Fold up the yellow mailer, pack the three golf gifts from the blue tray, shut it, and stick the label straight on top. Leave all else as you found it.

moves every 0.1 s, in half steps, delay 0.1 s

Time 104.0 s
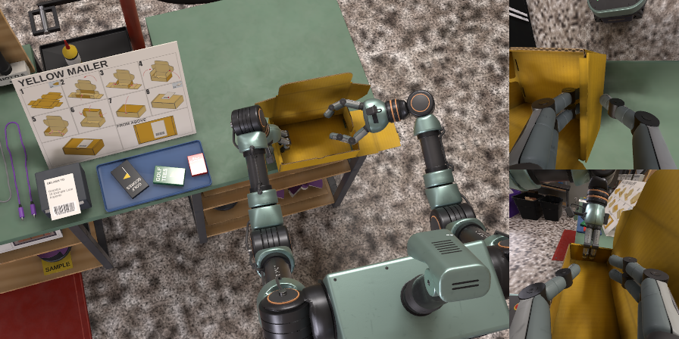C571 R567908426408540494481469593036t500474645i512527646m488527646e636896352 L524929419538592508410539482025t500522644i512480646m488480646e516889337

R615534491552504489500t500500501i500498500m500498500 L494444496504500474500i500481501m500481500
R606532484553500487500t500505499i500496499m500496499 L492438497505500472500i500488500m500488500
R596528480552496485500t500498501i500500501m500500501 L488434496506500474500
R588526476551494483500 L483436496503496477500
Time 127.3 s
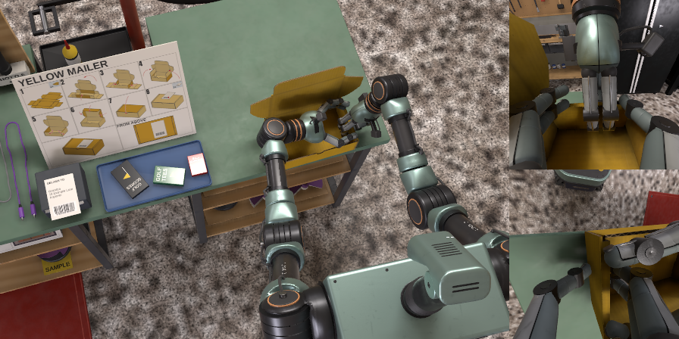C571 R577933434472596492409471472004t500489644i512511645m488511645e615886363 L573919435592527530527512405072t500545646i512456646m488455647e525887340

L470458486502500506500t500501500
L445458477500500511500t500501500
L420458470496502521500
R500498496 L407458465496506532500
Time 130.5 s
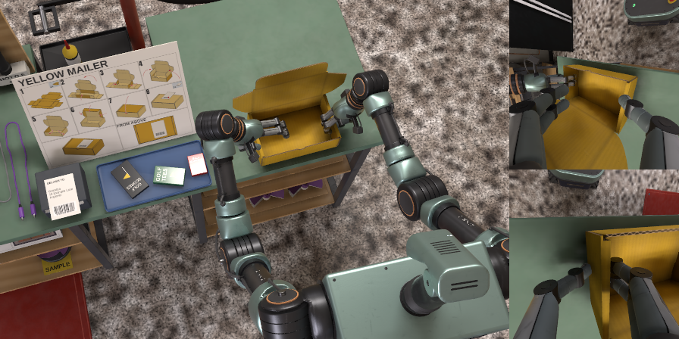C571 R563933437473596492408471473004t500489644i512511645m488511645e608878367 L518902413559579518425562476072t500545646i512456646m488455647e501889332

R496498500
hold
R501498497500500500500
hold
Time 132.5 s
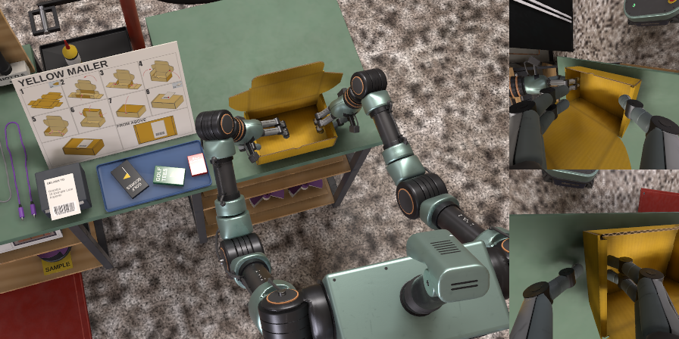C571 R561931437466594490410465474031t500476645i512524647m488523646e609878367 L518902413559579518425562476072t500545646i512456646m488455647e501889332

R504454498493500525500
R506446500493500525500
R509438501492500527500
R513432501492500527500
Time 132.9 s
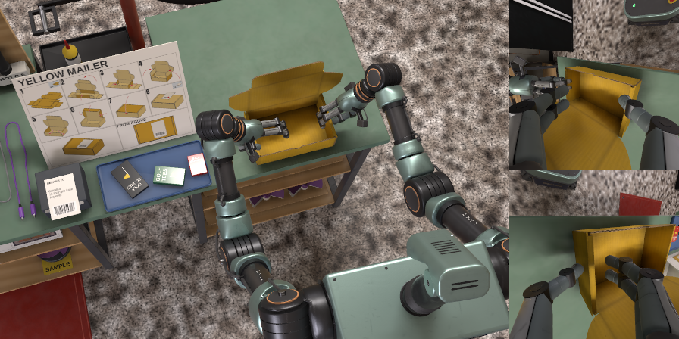C571 R562920437450585486418448476031t500476645i512524647m488523646e614879369 L518902413559579518425562476072t500545646i512456646m488455647e501889332

R516436502492500523500
R512456502495500515500
hold
hold
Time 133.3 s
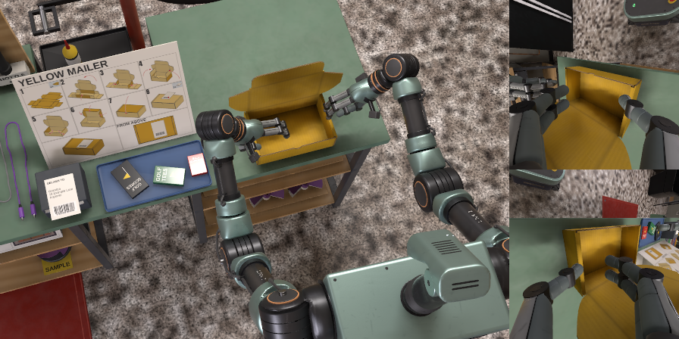C571 R564911437441579483424438478031t500476645i512524647m488523646e618879371 L518902413559579518425562476072t500545646i512456646m488455647e501889332

hold
R501498497 L457514501498494510500
L414528501492488518500
L389532499490486522500
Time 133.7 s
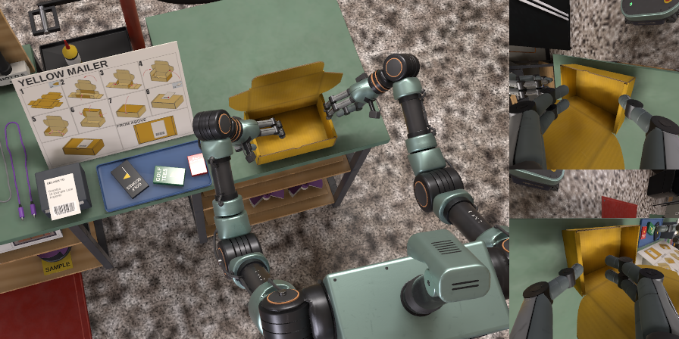C571 R564911437441579483425438478031t500476645i512524647m488523646e619879371 L509905414553583518422556471072t500545646i512456646m488455647e497888332

L389528494491486521500
L387524489491486521500
L387520484491486521500
L390516481489486520500
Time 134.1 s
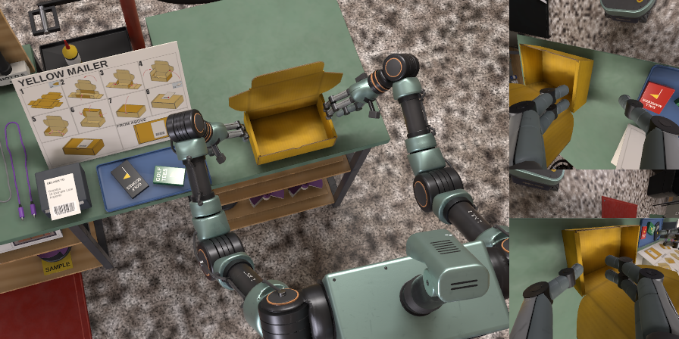C571 R564911437441579483424438478031t500476645i512524647m488523646e619879371 L485911412539591517419542460072t500545646i512456646m488455647e486884330

L391512478489486520500
L390508475491486519500
L389506468491486519500
L389502464491486519500
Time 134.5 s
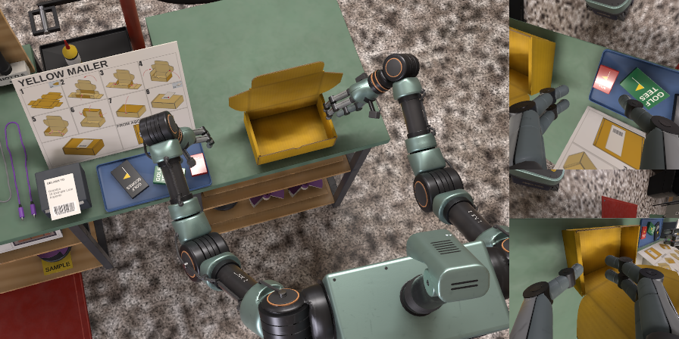C571 R564911437441579483424438478031t500476645i512524647m488523646e619879371 L462914408525596513419528449072t500545646i512456646m488455647e477879329

L392498460490486517500
L395494457490486517500
L396492453490486517500
L400490448490486517500
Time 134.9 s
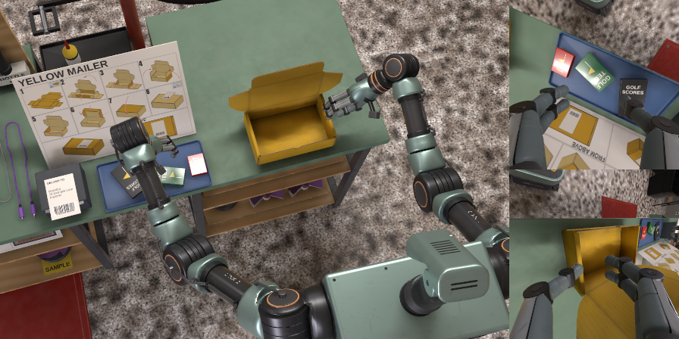C571 R563911437441579483424438478031t500476645i512524647m488523646e619879371 L438914399512599508422514440072t500545646i512456646m488455647e469873326

L403486445489486515500
L404482441489484515500
L413482441491486515500
L447488461495492509500
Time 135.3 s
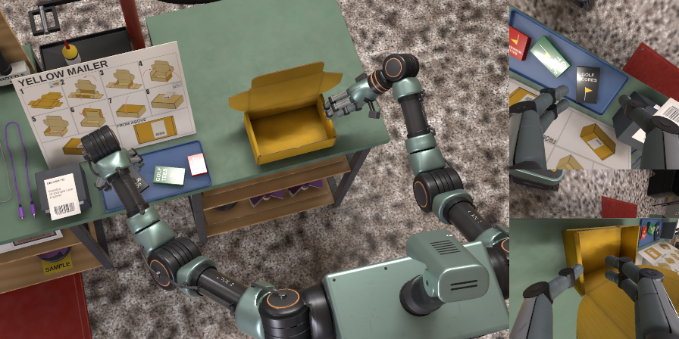C571 R563911437441579483424438478031t500476645i512524647m488523646e619879371 L417911387502600501428502431072t500545646i512456646m488455647e462867322

L482494484
hold
hold
hold
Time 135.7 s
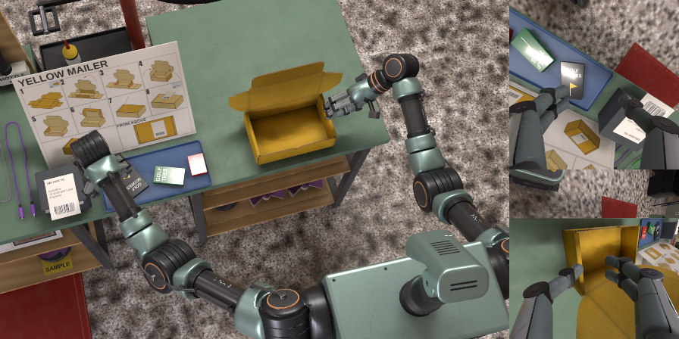C571 R564911437441579483424438478031t500476645i512524647m488523646e619879371 L415911386500600500428501430072t500545646i512456646m488455647e461866322

hold
hold
L504496498
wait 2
L504496498
hold
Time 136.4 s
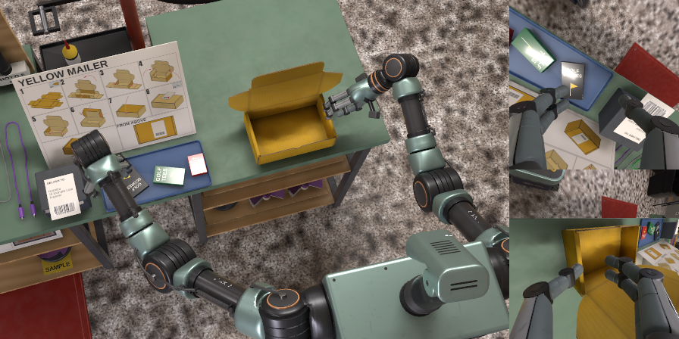C571 R563911437441579483424438478031t500476645i512524647m488523646e619879371 L415911386500600500428500430072t500545646i512456646m488455647e461867322

B500499496
B501498485
B501497475
B501497477
hold
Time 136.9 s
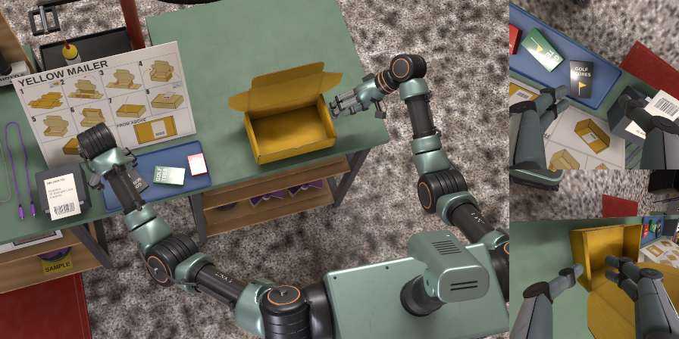C571 R572911438440579486423438482031t500476645i512524647m488523646e624879369 L421911394500600500425501434072t500545646i512456646m488455647e464867329

hold
hold
hold
hold
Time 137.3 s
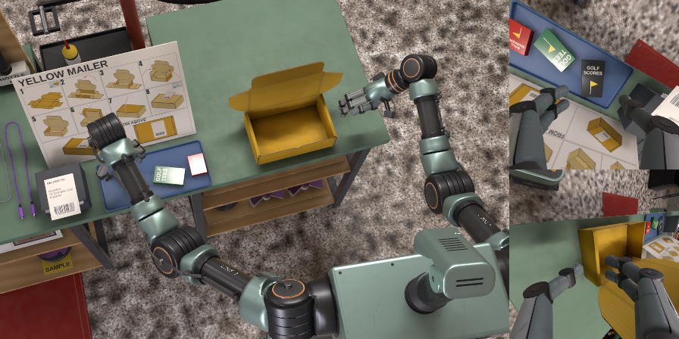C571 R573911439440579486423438482031t500476645i512524647m488523646e625879369 L422911396500600500424501435072t500545646i512456646m488455647e464867329

hold
hold
hold
hold
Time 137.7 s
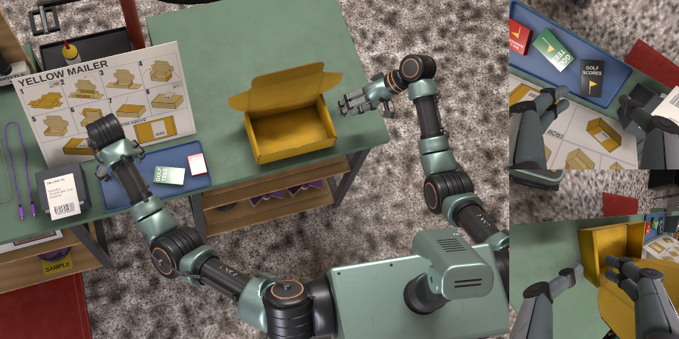C571 R574911439440579486423438483031t500476645i512524647m488523646e625879369 L422911396500600500424500434072t500545646i512456646m488455647e464867329

L504536500i500501500m500501500
L506570504
L508558503
L504518500
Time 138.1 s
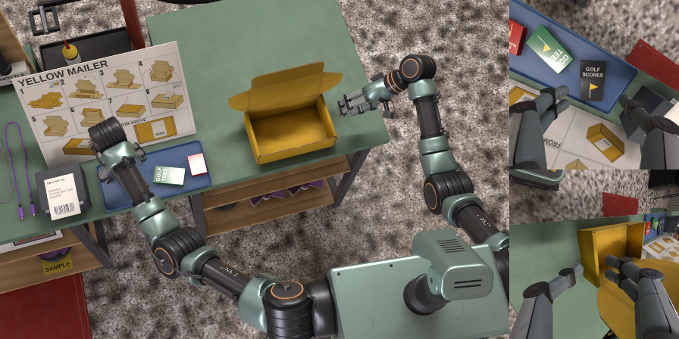C571 R573911439440579486423438483031t500476645i512524647m488523646e625879369 L423920397501600500424501434072t500545646i512456646m488456647e467869330

hold
hold
hold
hold
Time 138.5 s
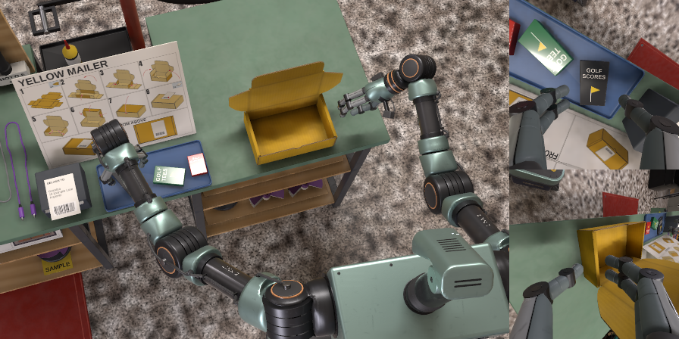C571 R573911439440579486423438483031t500476645i512524647m488523646e625879369 L423921397500600500424501435072t500545646i512456646m488456647e467869330

L502514499
L504532498
L506542498
L503542497
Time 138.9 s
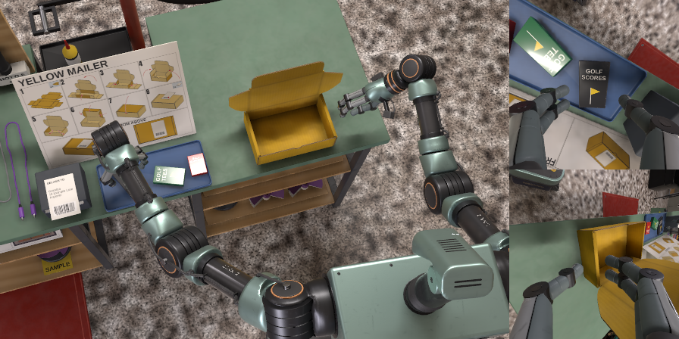C571 R573911439440579486423438483031t500476645i512524647m488523646e625879369 L423926397500600500424500434072t500545646i512456646m488456647e468870330

L504538498
L504532498
L504524498501502502500
L503516497
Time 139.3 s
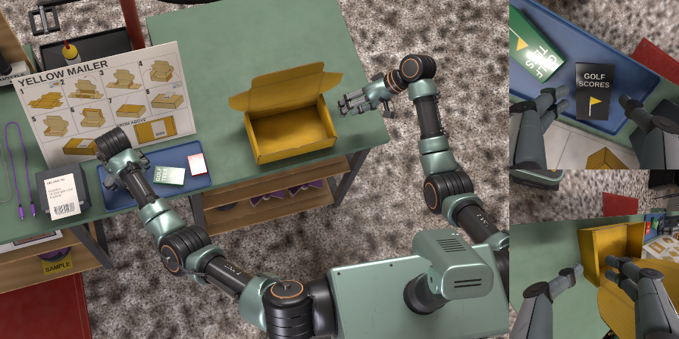C571 R573911439440579486423438483031t500476645i512524647m488523646e625879369 L423934397501600500424501435072t500545646i512456646m488456647e469871331

L503510497
L501504497
hold
hold
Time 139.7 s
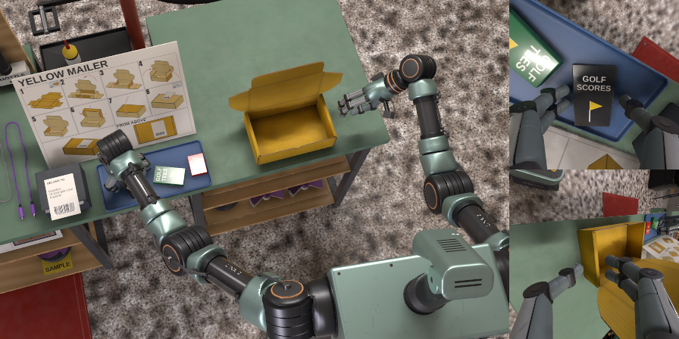C571 R574911439440579486423438483031t500476645i512524647m488523646e625879369 L423936397500600501424500435072t500545646i512456646m488456646e470871332

hold
Lt500492500i500509500m500508500
Lt500498500i500502500m500502500
Lt500490499i500508500m500508500
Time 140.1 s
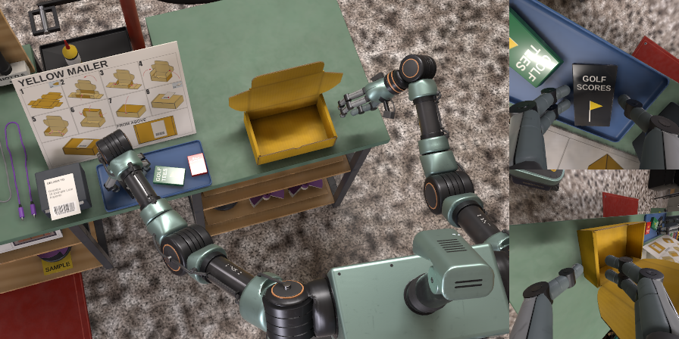C571 R574911439440579486423438483031t500476645i512524647m488523646e625879369 L423936397500600501424500435064t500541646i512460646m488460646e470871332

Lt500482497i500513499m500514499
Lt500479496i500517498m500517498
L503500497t500482496i500516497m500516497
Li500517497m500516497
Lt500484497i500515498m500515498
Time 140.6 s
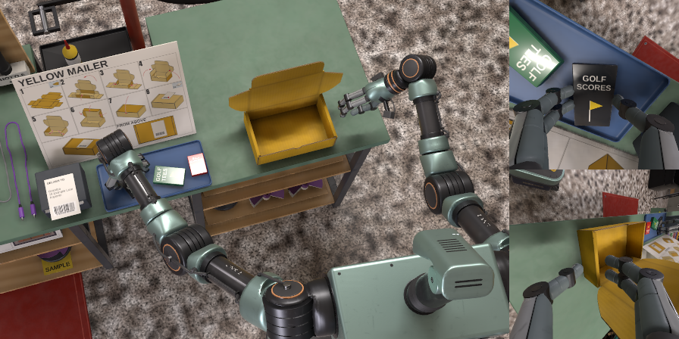C571 R574911439440579486423438483031t500476645i512524647m488523646e625879369 L423936397500600501424501435053t500535645i512465646m488465646e470871332

Lt500485497i500514498m500513498
Lt500486497i500513498m500512498
Lt500487497i500512498
L503496497m500511499
L503490497t500488498i500511499
L501476497m500510499
L501458497
L504432498t500488498
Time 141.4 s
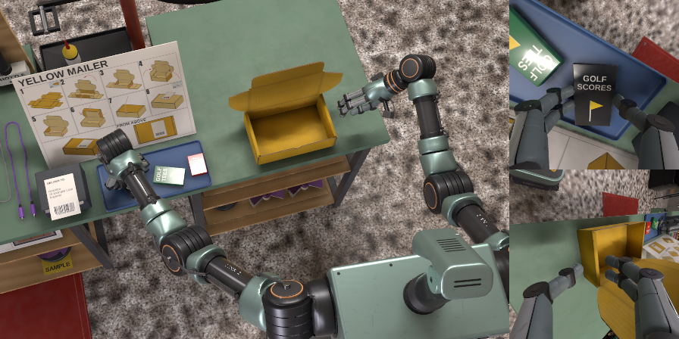C571 R573911439440579486423438483031t500476645i512524647m488523646e625879369 L423933397500600500424500435053t500535645i512465647m488465647e469871331

L504406500t500489498i500510499
L522406512500504500500
L554426531499510503500m500509499
L585454547500514504500i500509498
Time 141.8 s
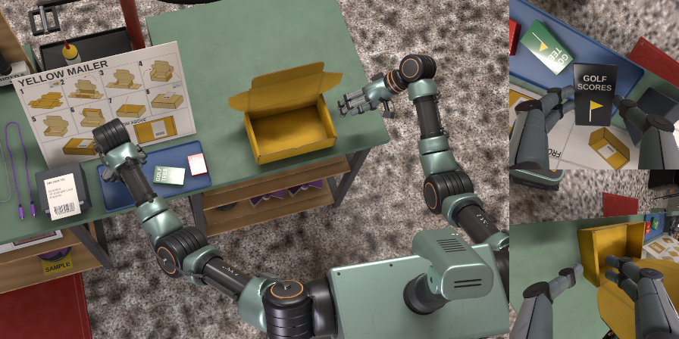C571 R573911438440579486423438483031t500476645i512524647m488523646e625879369 L426916399499600501423500437053t500535645i512465647m488465647e468869332

L600478552500516504500
L603490550502516506500
L604494547504516505500
L605496543504514505500
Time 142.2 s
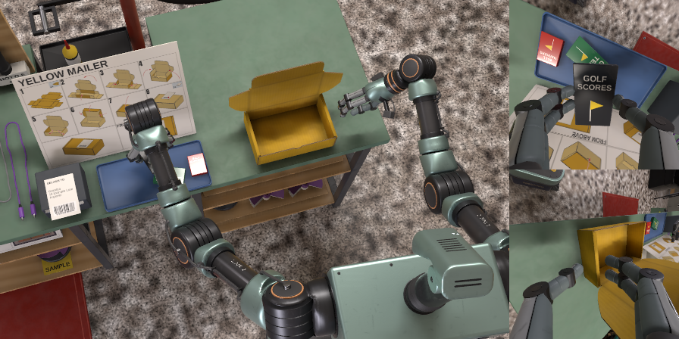C571 R574911439440579486423438483031t500476645i512524647m488523646e625879369 L446912410495600502416497446053t500535645i512465646m488465647e479875338

L608496541503514503500
L609496539504512500500
L608494535506512500500
L609494532506512498500
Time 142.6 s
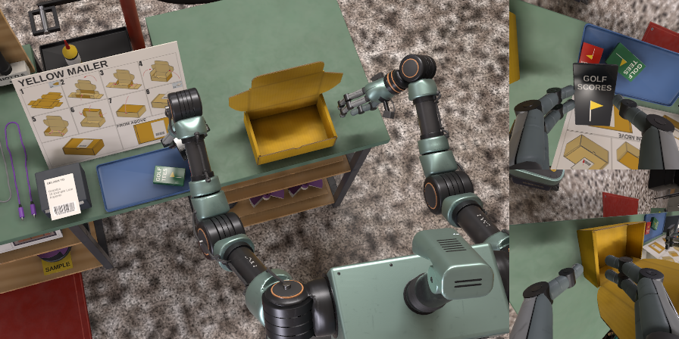C571 R574911439440579486423438483031t500476645i512524647m488523646e625879369 L468912419494600506411497454053t500535645i512465646m488465647e494880343

L607494529504510498500
L613494526503510497500
L611494523503510497500
L612496520503510497500
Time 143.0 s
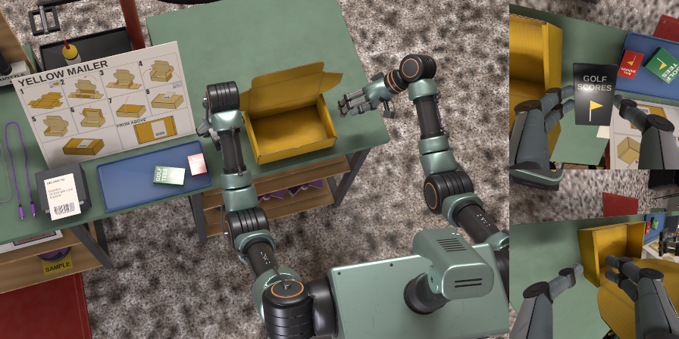C571 R574911439440579486423438483031t500476645i512524647m488523646e625879369 L491911425496600509408500461053t500535645i512465646m488465647e509882347

L614496518500510496500
L612496514500510496500
L612496514500512496500
L600510510494510496500
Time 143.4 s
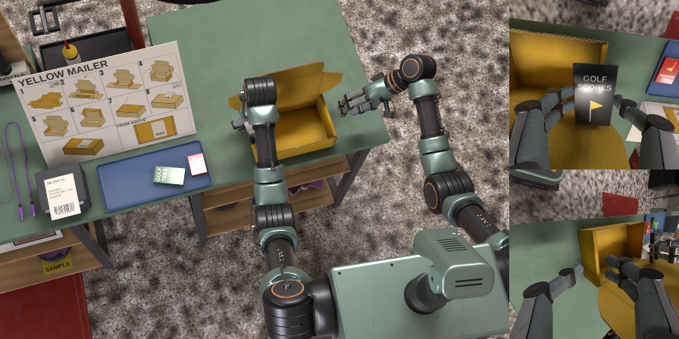C571 R574911439440579486423438483031t500476645i512524647m488523646e625879369 L515911429500600509405503468053t500535645i512465646m488465647e526881350

L583532506485508500500
L555538503484506502500
L525522498
hold
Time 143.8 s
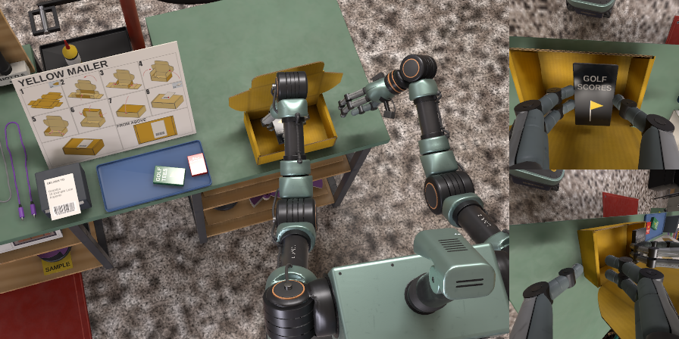C571 R574911439440579486423438483031t500476645i512524647m488523646e625879369 L530917431500600500404500473053t500535645i512465646m488465647e533877353

hold
hold
R501498497
hold
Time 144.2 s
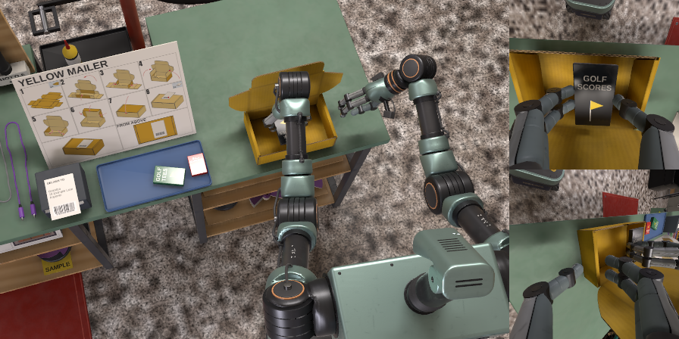C571 R574911439440579486423438483031t500476645i512524647m488523646e625879369 L530917430500600501404500473053t500535645i512465646m488465647e533877352

L497500499
L496498500
hold
hold
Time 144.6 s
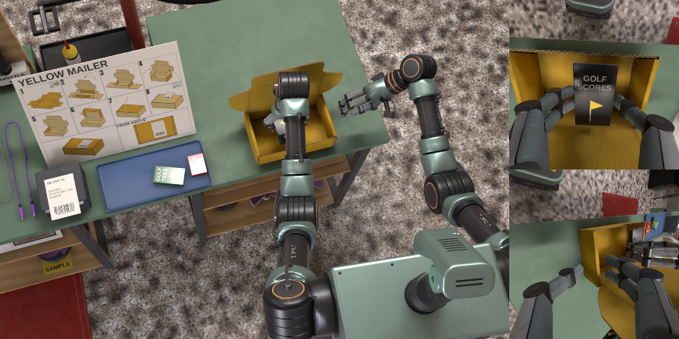C571 R574911439440579486423438483031t500476645i512524647m488523646e625879369 L530917431500600501404500473053t500535645i512465646m488465647e533877352

L501498497
L501504497
L499526498
L497554497
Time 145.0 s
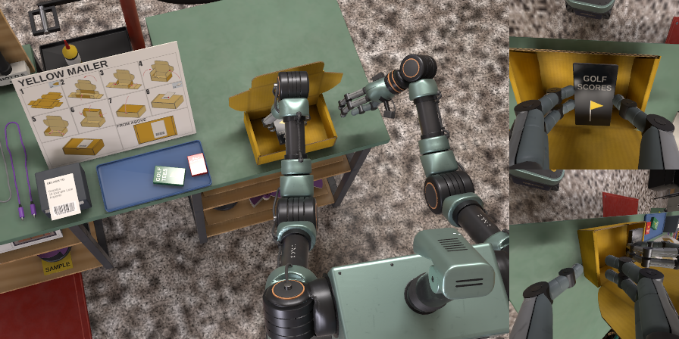C571 R574911439440579486423438483031t500476645i512524647m488523646e625879369 L530919431500600501404500473053t500535645i512465646m488465647e532877352

L495568498
L494566500
L495552498
L498534496
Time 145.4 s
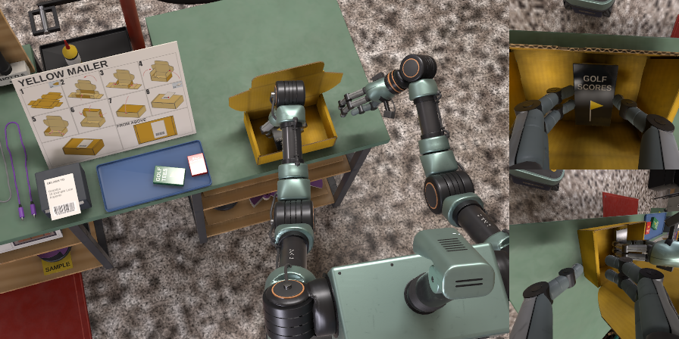C571 R574911439440579486423438483031t500476645i512524647m488523646e625879369 L529933431500600500404500473053t500535645i512465646m488465647e531879351

L501520497
L501512497
L499504498
hold
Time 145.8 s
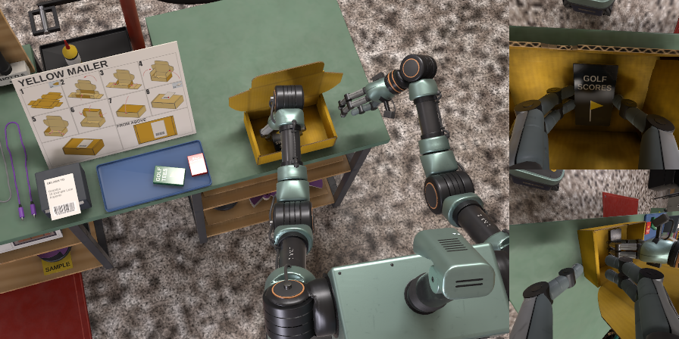C571 R574911439440579486423438483031t500476645i512524647m488523646e625879369 L529936431500600501404500473053t500535645i512465646m488465647e530880351

hold
hold
L499502498498498501500t500495499i500505499m500504499
Lt500499500i500500501m500500501
Lt500501500i500498500m500498500
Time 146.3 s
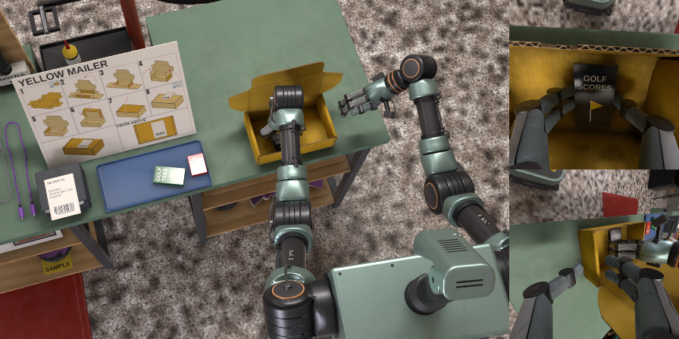C571 R574911439440579486423438483031t500476645i512524647m488523646e625879369 L529936431500600500404500473054t500536645i512465646m488465646e530879351

Lt500502500i500497500m500497500
L501502497t500503500i500496500m500496500
Lt500507500i500492500m500492500
Li500491500m500491500
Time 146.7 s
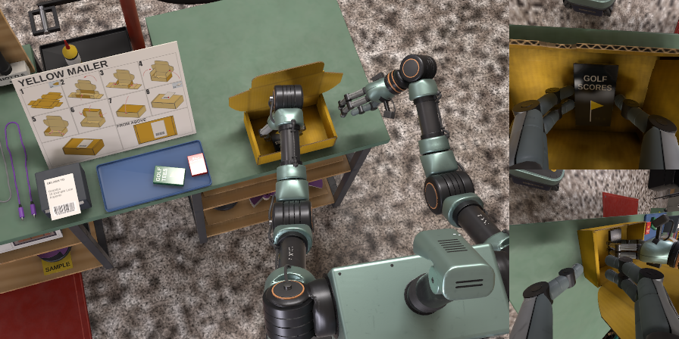C571 R574911439440579486423438483031t500476645i512524647m488523646e625879369 L528936431500600500404500473060t500540645i512462646m488463646e530879351

Lt500504500i500491500m500491500
Li500493500m500493500
Li500494500
hold
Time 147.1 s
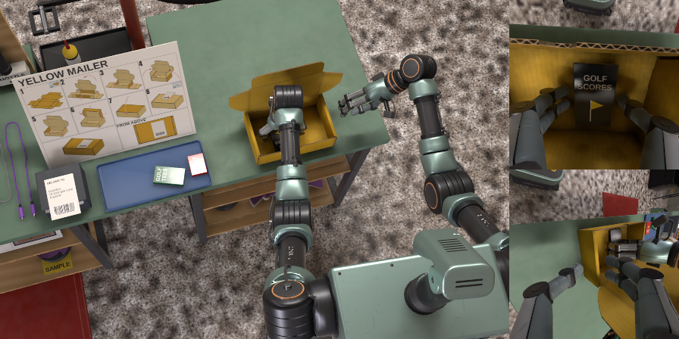C571 R574911439440579486423438483031t500476645i512524647m488523646e625879369 L528936431500600500404500472072t500544645i512454646m488455646e530879351

Li500497501m500497501
Li500499501m500498501
hold
L503498497i500500501m500499500
L502490495i500501500m500500501
L500468496m500501500
L501440497502500499500i500503500m500503500
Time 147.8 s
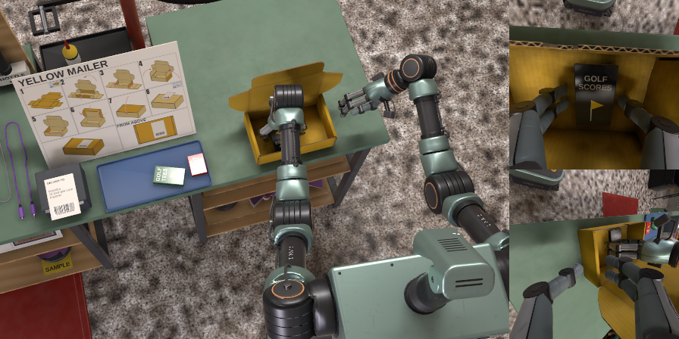C571 R574911439440579486423438483031t500476645i512524647m488523646e625879369 L529934431500600500404500472072t500544645i512454647m488454647e531879351

L501422497504500500500
L500418496508500499500i500502500
L498418496510500498500
L498418496512500497500
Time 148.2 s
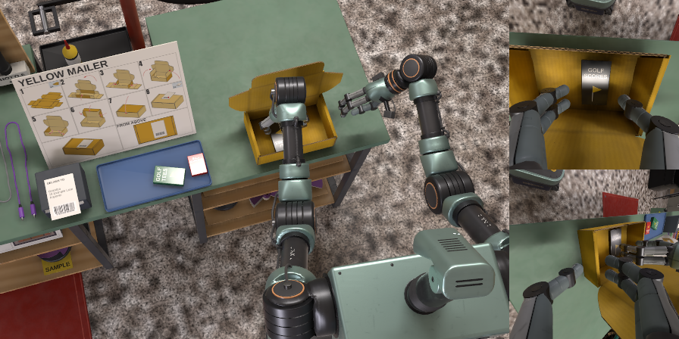C571 R574911439440579486423438483031t500476645i512524647m488523646e625879369 L529917431501600505404503472070t500544645i512456647m488457647e532880350

L498434496512500497500
L500466496
L501492497
hold
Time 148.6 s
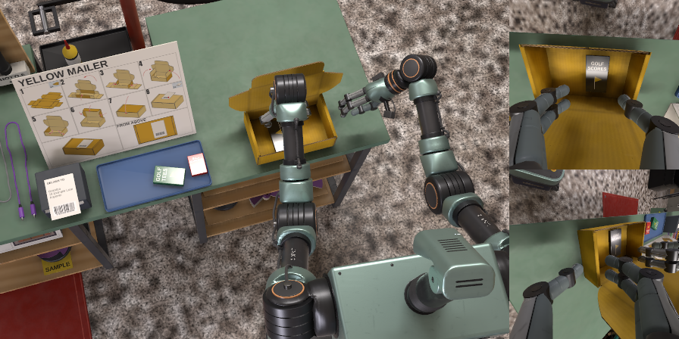C571 R574911439440579486423438483031t500476645i512524647m488523646e625879369 L529909431502599511404505473070t500544645i512457647m488457647e533880350

hold
L457504490501482497500t500498500i500501500m500501500
L414510482503464497500t500492499i500506499m500506499
L391512474506456498500t500498500i500502500m500502500
